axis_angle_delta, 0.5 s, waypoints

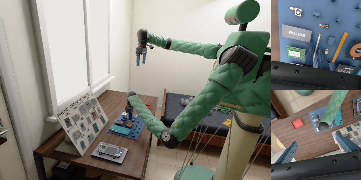R 681 81 504, 0 0 -100, 0 100 0, 110. L 724 128 17, 0 0 -100, -10 100 0, 13. Camera 262 1160 720, 36 -86 -36, -91 -41 6

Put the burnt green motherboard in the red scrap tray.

right position: 0.0 0.0 0.0; rotation: 0.59 -0.81 0.03 0.1
left position: -0.1 3.4 4.0; rotation: -0.07 0.84 0.54 0.1; gripper: 3.6
